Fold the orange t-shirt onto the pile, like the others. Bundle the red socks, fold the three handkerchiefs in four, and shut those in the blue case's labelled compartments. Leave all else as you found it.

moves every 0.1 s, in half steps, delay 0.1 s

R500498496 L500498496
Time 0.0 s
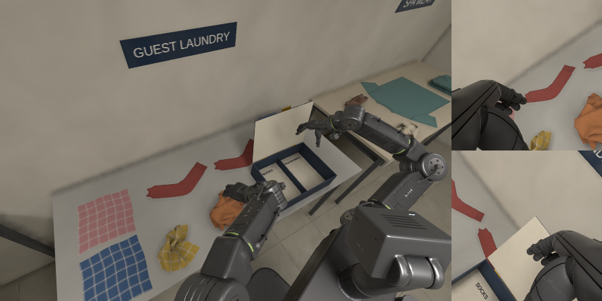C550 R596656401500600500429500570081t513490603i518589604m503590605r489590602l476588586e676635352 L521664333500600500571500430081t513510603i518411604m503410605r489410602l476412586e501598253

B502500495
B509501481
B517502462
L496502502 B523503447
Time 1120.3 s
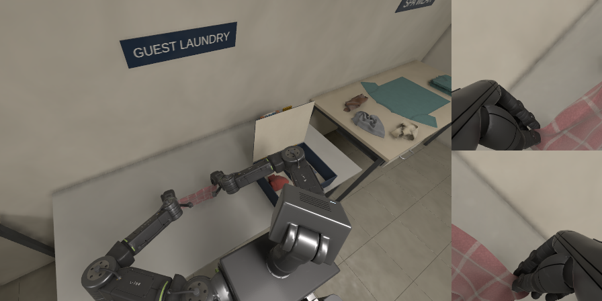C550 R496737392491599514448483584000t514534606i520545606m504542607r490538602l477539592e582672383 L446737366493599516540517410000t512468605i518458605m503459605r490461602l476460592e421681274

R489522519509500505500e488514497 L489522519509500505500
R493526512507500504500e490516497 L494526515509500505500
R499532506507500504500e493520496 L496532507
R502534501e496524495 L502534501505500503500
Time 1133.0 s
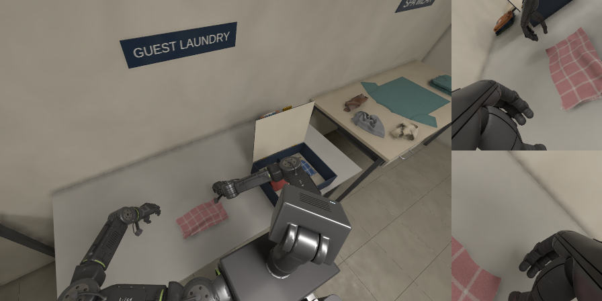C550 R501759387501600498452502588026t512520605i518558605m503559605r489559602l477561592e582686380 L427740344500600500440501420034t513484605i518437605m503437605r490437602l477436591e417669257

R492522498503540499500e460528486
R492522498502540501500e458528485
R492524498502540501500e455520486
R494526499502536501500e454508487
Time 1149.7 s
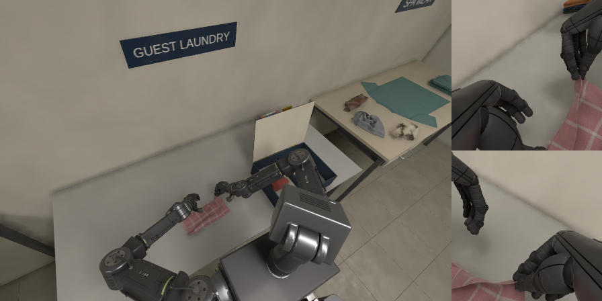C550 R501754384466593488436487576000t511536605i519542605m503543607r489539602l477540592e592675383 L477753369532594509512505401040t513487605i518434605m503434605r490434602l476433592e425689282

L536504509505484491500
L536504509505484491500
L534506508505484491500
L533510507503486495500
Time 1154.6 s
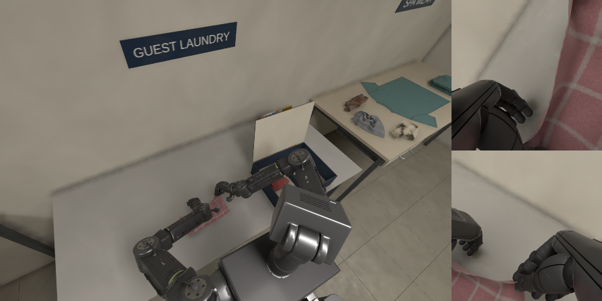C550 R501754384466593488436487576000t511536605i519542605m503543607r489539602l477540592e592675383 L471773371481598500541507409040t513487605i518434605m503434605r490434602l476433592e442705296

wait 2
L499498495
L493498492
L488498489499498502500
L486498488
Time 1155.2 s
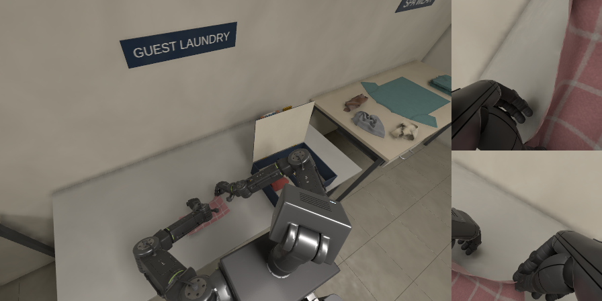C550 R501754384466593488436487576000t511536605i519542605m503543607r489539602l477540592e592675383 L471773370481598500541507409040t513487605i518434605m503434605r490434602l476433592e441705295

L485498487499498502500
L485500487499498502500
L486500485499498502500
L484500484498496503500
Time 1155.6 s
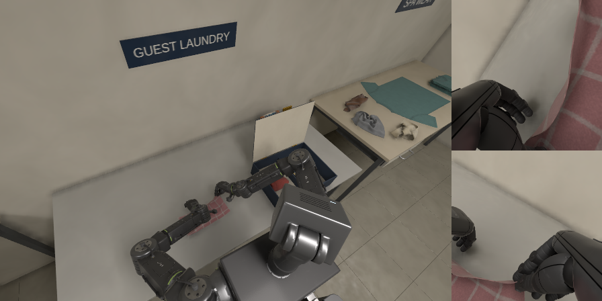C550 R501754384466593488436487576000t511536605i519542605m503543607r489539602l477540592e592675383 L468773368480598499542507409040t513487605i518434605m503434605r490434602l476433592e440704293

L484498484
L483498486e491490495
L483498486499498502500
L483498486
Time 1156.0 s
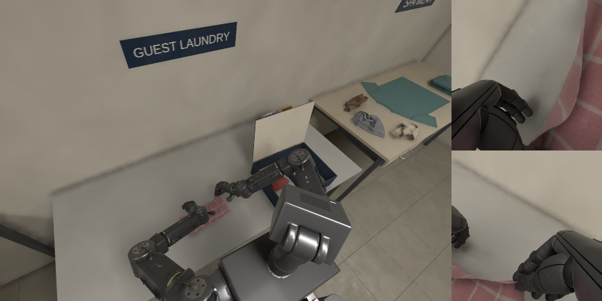C550 R501754384466593488436487576000t511536605i519542605m503543607r489539602l477540592e592675383 L466773366479598497543507410040t513487605i518434605m503434605r490434602l476433592e438704292

L483500486499496502500
L483500486
L483498486500496500500
L484498484
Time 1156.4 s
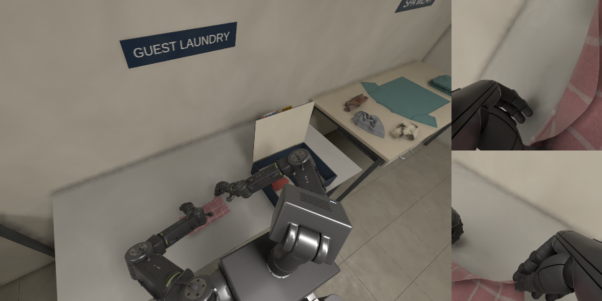C550 R501754384466593488436487576000t511536605i519542605m503543607r489539602l477540592e592675383 L462773363478597497545507411040t513487605i518434605m503434605r490434602l476433592e436703289

L485498487
L486500488500498500500
L488500489
L488500489500498500500
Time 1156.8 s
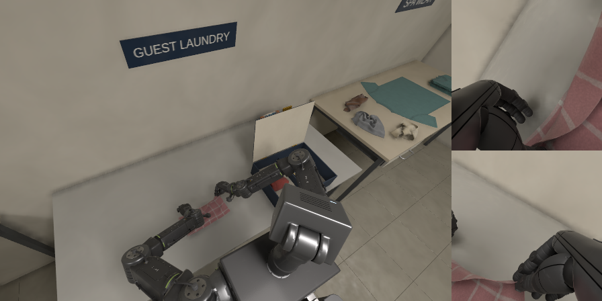C550 R501754384466593488436487576000t511536605i519542605m503543607r489539602l477540592e592675383 L459773362478598496546507411040t513487605i518434605m503434605r490434602l476433592e435702288

L493498492
hold
hold
hold
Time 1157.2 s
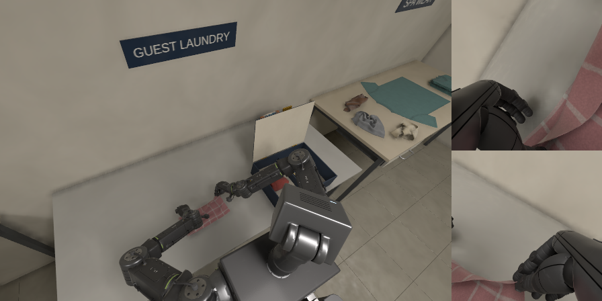C550 R501754384466593488436487576000t511536605i519542605m503543607r489539602l477540592e592675383 L458773360478598496546507412040t513487605i518434605m503434605r490434602l476433592e434702286

hold
L499498497502500497500t500497500i500503500m500503500r500502500l500503500
L499496495501500494500t500494500i500505500m500505500r500505500l500506500
L498496492502500492500i500505500m500505500
L498496492502500492500t500495500i500506500m500505500r500505500l500506500
L500496493503500490500t500496500i500506500m500505500r500505500l500505500
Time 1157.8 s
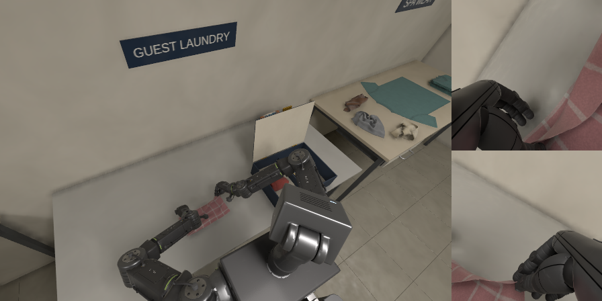C550 R501754384466593488436487576000t511536605i519542605m503543607r489539602l477540592e592675383 L458773360482598497547506412030t513482605i518439605m503439605r490439602l476438592e433701285

L500494493503500490500t500496500i500506500m500505500r500505500l500506500
L500494493503500490500t500496500i500506500m500505500r500505500l501505500
L500496493502500492500t500495500i500506500m500505500r500505500l501505500
L500496493502500492500i500506500m500505500r500505500l500505500
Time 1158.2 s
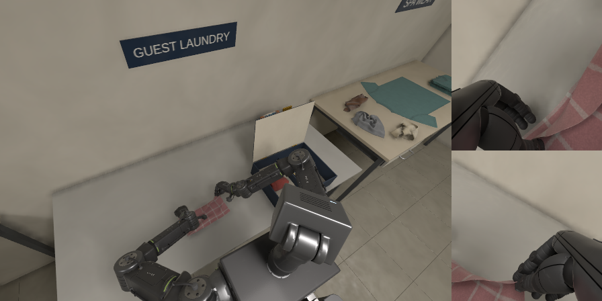C550 R501754384466593488436487576000t511536605i519542605m503543607r489539602l477540592e592675383 L458772359487599499547505412019t513477605i518446606m503445605r490445602l477445592e432701282

L500496493502500492500t500496500i500506500m500505500r500505500l500505500
L500496493t500495500i500506500m500505500r500505500l500505500
L501498494t500495500i500506500m500506500r500505500l500505500
L503498495501500498500t500495500i500506500m500506500r500505500l500505500
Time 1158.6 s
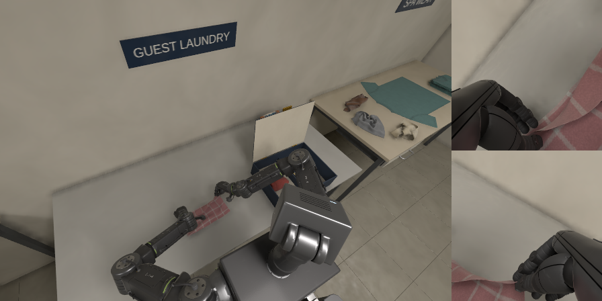C550 R501754384466593488436487576000t511536605i519542605m503543607r489539602l477540592e592675383 L458772358491600500547504412006t513471605i518454606m503452606r490451602l477452592e430700280

L503498495t500495500i500507499m500506500r500505500l500505500
L503498495t500495500i500507498m500506500r500505500l500505500
Lt500494499m500506499r500505500l500505500
L503500495t500492499m500506499r500505500l500504500
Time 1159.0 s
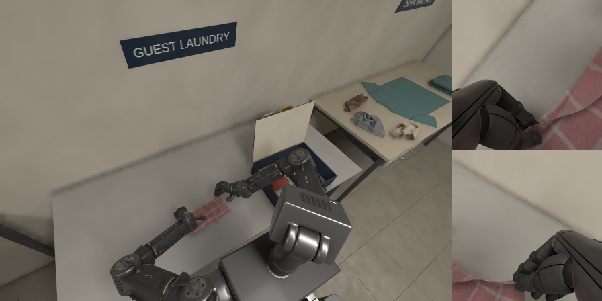C550 R501754384466593488436487576000t511536605i519542605m503543607r489539602l477540592e592675383 L458772357492600500547504412000t513470606i519458606m503457606r490457602l476458592e430700279

Lt500491497i499505498m500503498r500505500
Lt501486496i498508497m501504498
Lt502483494i498509496m501505497
L500498500
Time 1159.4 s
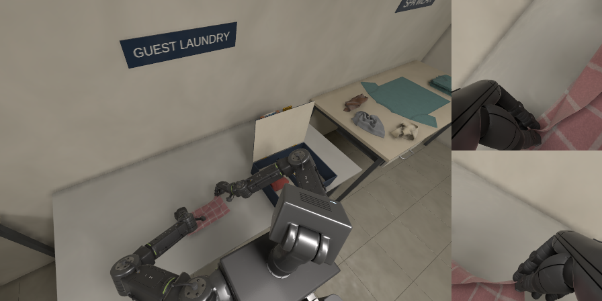C550 R501754384466593488436487576000t511536605i519542605m503543607r489539602l477540592e592675383 L458772357492600500547504412000t512469606i518458606m503458606r490462602l476460592e430700279

hold
hold
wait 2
R504496498499500497500 L501490494
R507496495500502493500 L501480491499500497500e490486497
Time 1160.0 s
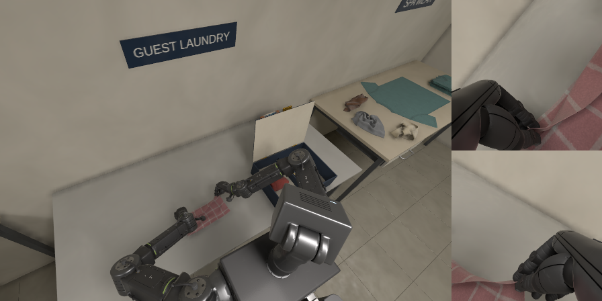C550 R501754384466593488436487576000t511536605i519542605m503543607r489539602l477540592e592675383 L458772357492600500547504412000t512469606i518458605m504459606r490462602l476460592e430700279

R510494494498506487500 L500472488500500496500e485480494
R513494494498508483500 L501466487500498493500
R513492494498510480500e482478503 L502464485501498491500
R514490492499510478500e480478502 L503460483501498491500
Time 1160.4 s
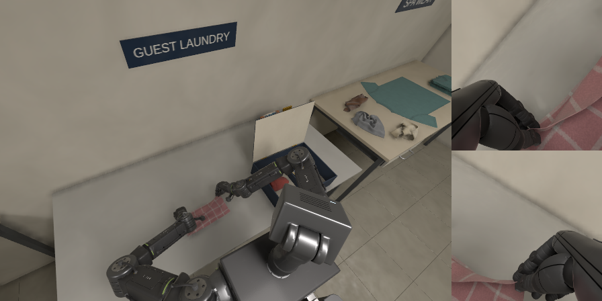C550 R503753383473595488438492578000t511536605i519542605m503543607r489539602l477540592e590670384 L458767355495600500548502412000t512469606i518458605m504459606r490462602l476460592e427696277

R514490487499510478500e483484502 L502462480500500493500
R515488486499506481500e487482502 L506464478499500495500
R515486481500504484500e495488501 L507466476496500495500
R516486480501502487500e497492501 L512466475496500495500
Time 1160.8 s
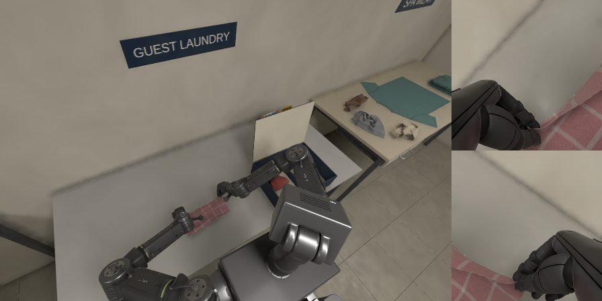C550 R505752381484598488442500581000t511537605i519542605m503543607r489539602l477540592e588667384 L459760352499600500548500412000t512469606i518458605m504459606r490462602l476460592e425693274

R516486477501500487500 L512468472495500497500
R516486477501500487500 L514470471495500497500
R517484475502498485500 L514472469495500497500
R518486473501500487500 L515474470495500497500
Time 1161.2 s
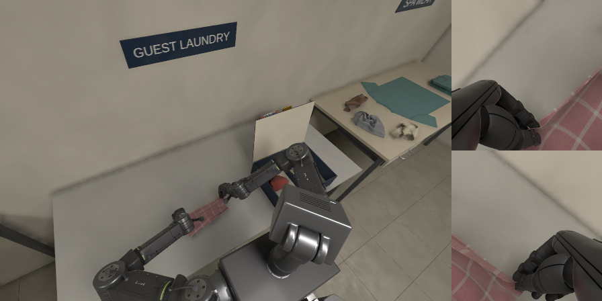C550 R508749378491599489442504582000t512537605i519542605m503543607r489539602l477540592e587666384 L460756348501600497548497412000t512469606i518458605m504459606r490462602l476460592e424691272

R521486473503500488500 L515476470495500497500
R522488471502500489500 L517478471495500497500
R523490469500498488500 L518482469493500496500
R524494467499498490500 L521486468493500496500
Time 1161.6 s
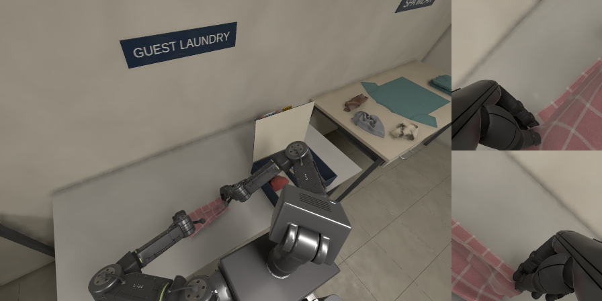C550 R511747373498599490443507582000t512537605i519542605m503543607r489539602l477540592e586664384 L463751342503600494548494413000t512469606i518457606m504459606r490462602l476460592e422689269

R525494466499498490500 L519490467492500498500
R525496466499500490500e492490502 L522492466494500499500
R526498464499500490500e487492502 L521494468495500497500
R525500466499500490500 L521496468495500497500
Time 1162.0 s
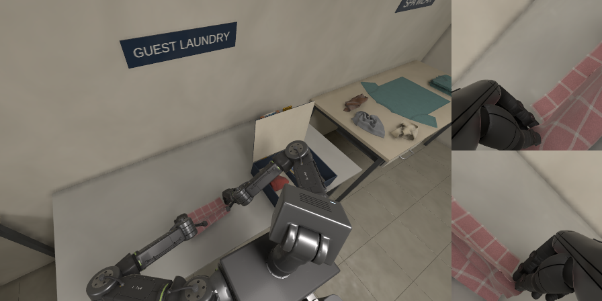C550 R516746367505599489443512581000t512537605i519542605m503543607r489539602l477540592e585662384 L467749336505599490548489413000t512469606i518457606m504459606r490462602l476460592e422689267

R525506466498500492500 L518500469495500497500
R525510466 L519502472
R525516466497500498500 L518506473497500498500
R524518467497500498500 L517508475496500500500e500500500
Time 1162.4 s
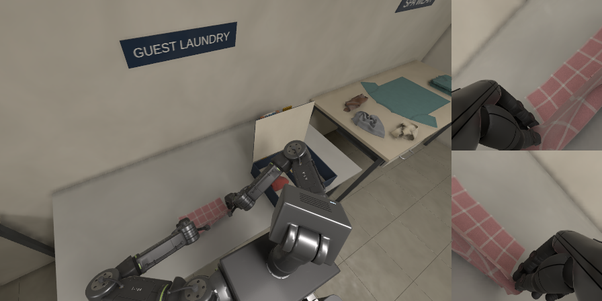C550 R519747361509599488443515581000t512537605i519542605m503543607r489539602l477540592e584664384 L470749331507599488548486413000t512469606i518457606m504459606r490462602l476460592e422689266

R523518469497500498500 L517510475496500500500e498496503
R522518471 L516510477497500498500e499494506
R520516474498500499500 L514510480497500498500e497494505
R518514478498500499500 L511506481e498494503
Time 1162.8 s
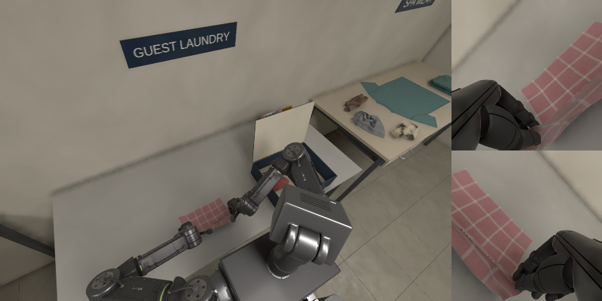C550 R523750355510599486443517581000t512537605i519542605m503543607r489539602l477540592e584667384 L473751327508599486548484414000t512469605i518457606m504459606r490462602l476460592e422689267

R511508485 L507504488e498494503
R507504492 L504502493
R504502498
hold
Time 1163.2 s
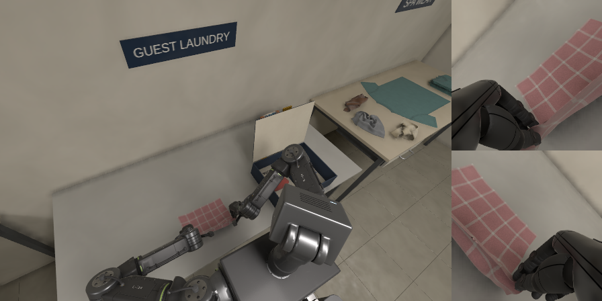C550 R524752353510598485443517580000t512537605i519542605m503543607r489539602l477540592e584668384 L474751325508599485548483414000t512469605i518457606m504459606r490462602l476460592e422688267

hold
R499498506 L496498507
R494494515498500499500 L492494514498500499500
R489490523498502496500 L485492521498502499500
R484488528e495476501 L482492527497502498500
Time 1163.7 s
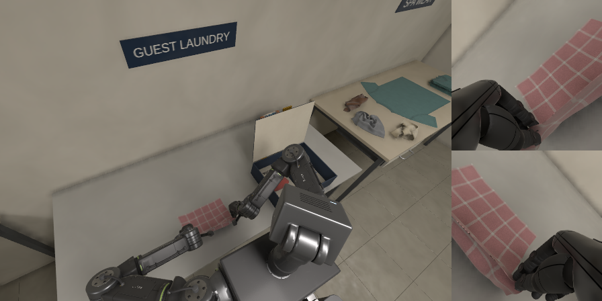C550 R524751354510598485443518580000t512537605i519542605m503543607r489539602l477540592e584668384 L474751326508598485548483414000t512469605i518457606m504459606r490462602l476460592e422688267

R482488531497502498500e493474500 L480492530
R481488533497502498500e497478501 L479492532497502498500
R480492535497502498500e496484500 L478494534497502498500
R480496535497502498500 L478498534495502497500
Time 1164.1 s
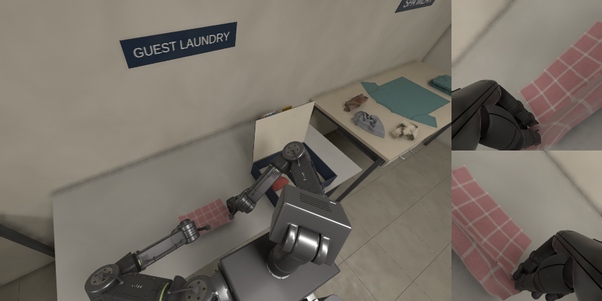C550 R520749360512598483445521581000t512537605i519542606m503543607r489539602l477540592e583663384 L470750332510598482546480414000t512469605i518457606m504458606r490462602l476460592e421685270

R480502535495502497500 L478504534495502497500
R480506535493502496500 L476506533495502497500
R477508535493502496500 L476508533495502497500
R477510535493502496500 L476510533492502498500
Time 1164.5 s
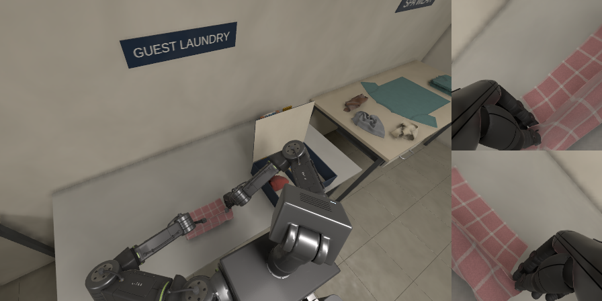C550 R516750366514597479446525580000t512537605i520542606m503543607r489539602l477540592e582662384 L466750338511597478545476414000t512469605i518457606m504458606r490462602l476460592e422685273

R480512535495502497500 L478514534492502498500
R481516533495502497500 L478516534493502496500
R482520531494502494500 L479518532493502496500
R482522531493502496500 L480520530493502496500
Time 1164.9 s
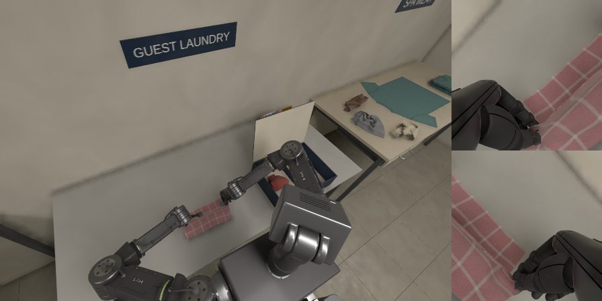C550 R513752371516596475447529580000t512537605i520542606m503543607r489539602l477540592e580663384 L463753343513596474543471415000t512469605i518457606m504458606r490462602l476460592e422685276

R483526529493502496500e472512496 L481524528493502496500
R484528528493502496500 L482528527493502496500
R485528526494502494500 L483530525492500498500
R487528527493502496500 L483530525492500498500
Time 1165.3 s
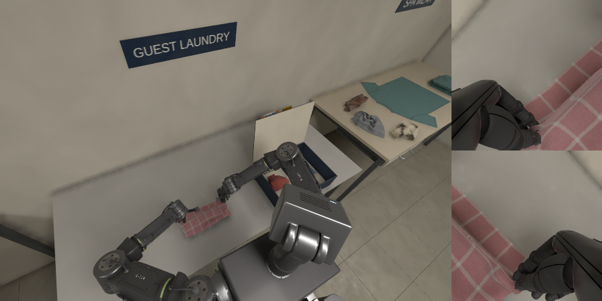C550 R510756376519594471449535579000t512537605i520542606m503543607r489539602l477540592e576665383 L460757348516594469541466416000t512469605i518457606m504458606r490462602l476460592e424686280

R486530524493502496500 L484530523492502498500
R488532525493502496500 L485530521493502496500
R490536522493502496500 L486532520493502496500
R491536520493502496500 L487534518493502496500
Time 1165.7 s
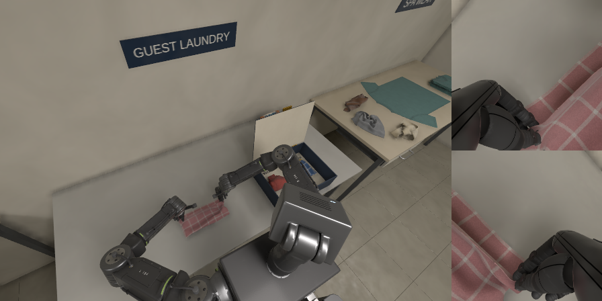C550 R507762380522591465452541577000t512537605i520542606m503543607r489539602l477540592e571670382 L457763353518591464540460418000t512469605i518457606m504458606r490462602l476460592e427689285

R493536517493502496500 L490534517492502498500e515510530
R493534517493502496500 L491534516492502498500e516510528
R495530513495502497500 L493528512e515512525
R496524511497502498500 L492524509497502498500e514510520
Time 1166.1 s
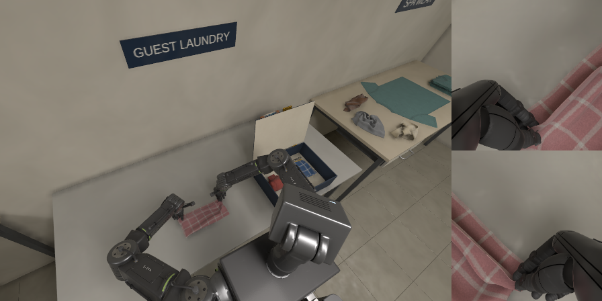C550 R505768383523589461453545576000t512537605i520542606m503543607r489539602l477540592e569674381 L455768356519589459538455419000t512469605i518457606m504458606r490462602l476460592e429690289

R499516506498500499500 L495516504
hold
hold
hold
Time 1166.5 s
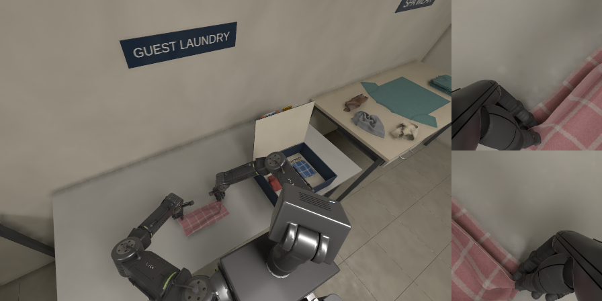C550 R504771384524588459454548575000t512537605i520543606m503543607r489539602l477540592e567677380 L454771357520588458537453420000t512469605i518457606m504458606r490462602l476460592e430691291

R499502506499500497500 L499500502497500501500
R495502513497500498500 L497502505496500500500
R493502517495500497500 L493502508495500497500
R494500518497500498500 L493502508495500497500
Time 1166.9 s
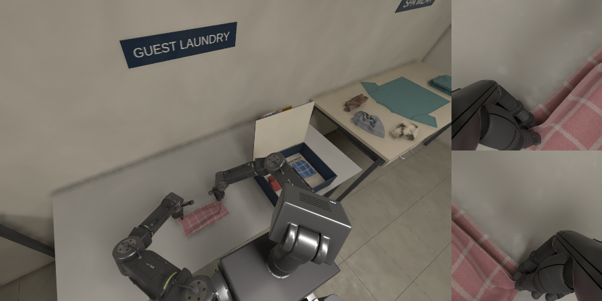C550 R504771386525587458455549574000t512537605i520542606m503543607r489539602l477540592e566678379 L454771358520588456537452420000t512469605i518457606m504458606r490462602l476460592e431691292

R496500511
hold
hold
hold
